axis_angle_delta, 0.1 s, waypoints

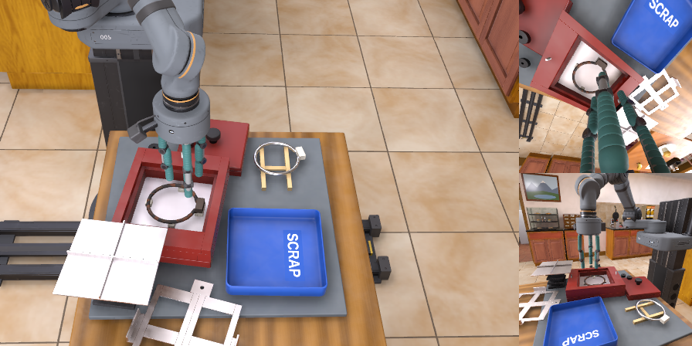R 546 174 1015, 1 0 -100, 32 95 0, 52. Base. Camera 1354 245 1895, -68 6 -73, 4 100 5

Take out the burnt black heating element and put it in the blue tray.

position: -1.1 0.6 -1.4; rotation: 0.04 0.11 0.99 4.5
base: 0.0 -0.1 0.0
